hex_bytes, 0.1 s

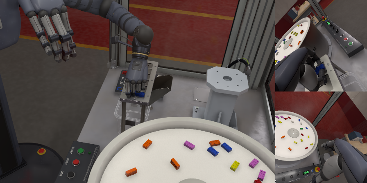R -154 342 586, 0 100 0, 68 0 -73, 96, tips 15 -12 123, 21 106 124, 4 106 125, -13 107 122, -28 104 102. L 18 752 925, -1 100 -6, 18 6 98, 3, tips 19 -34 106, 19 -60 108, 6 -44 64, -10 -41 58, -22 -41 52. Base. Camera 1721, 4 62 78, 100 -6 0

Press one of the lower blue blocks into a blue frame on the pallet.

8008008008008008000008008008008008008008008008008008008008008008008008008007D9806800FFF8008008008008008008007F37ED800800800800800800800800800
